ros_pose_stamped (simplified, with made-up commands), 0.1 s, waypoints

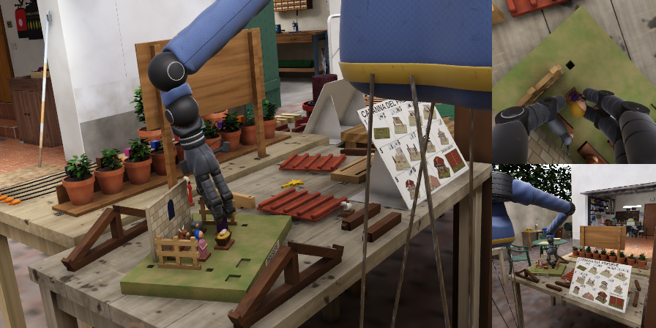R 666 27 88, -11 -19 -97, -95 29 5, 24, tips 0 -24 176, 15 23 178, -15 22 178. Base. Camera -355 817 554, 73 -64 -26, -67 -73 -9
pose: {position: {x: 0.6656, y: 0.0270, z: 0.0879}, orientation: {x: 0.593, y: -0.797, z: 0.044, w: 0.104}}
gripper: {position: 0.0244}
thumb: {thumb_x: 0.0000, thumb_y: -0.0242, thumb_z: 0.1764}
index: {index_x: 0.0152, index_y: 0.0230, index_z: 0.1781}
middle: {middle_x: -0.0152, middle_y: 0.0225, middle_z: 0.1777}
base: {forward: 0.0000, left: 0.0000, turn_left: 0.000}

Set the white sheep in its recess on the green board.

pose: {position: {x: 0.6660, y: 0.0269, z: 0.0941}, orientation: {x: 0.590, y: -0.799, z: 0.044, w: 0.104}}
gripper: {position: 0.0335}
thumb: {thumb_x: 0.0000, thumb_y: -0.0304, thumb_z: 0.1764}
index: {index_x: 0.0152, index_y: 0.0289, index_z: 0.1781}
middle: {middle_x: -0.0152, middle_y: 0.0288, middle_z: 0.1777}
base: {forward: -0.0002, left: 0.0004, turn_left: 0.000}
